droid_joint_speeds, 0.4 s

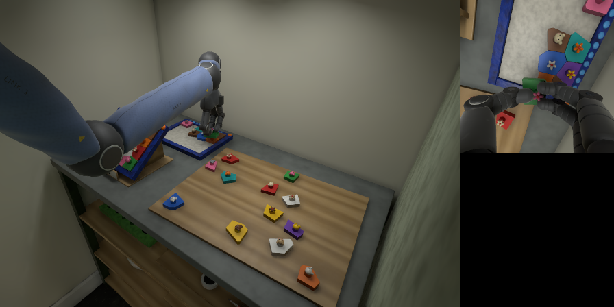R joints 30 4 17 71 -28 -103 19, 881 -396 64, 0 -1 -100, 99 -14 0, 5, tips 0 -17 158, 15 9 160, -15 10 160. Torso joints 925. Base. Camera -20 -671 563, 82 18 -54, 23 -97 2

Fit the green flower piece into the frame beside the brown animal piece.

[0.15, -0.06, -0.40, -0.26, 0.43, 0.13, 0.55, 0.99, 0.000, 0.000, 0.000, 0.000, 0.000, 0.000, 0.000, 0.000, 0.000, 0.000, 0.000, 0.000, 0.000]
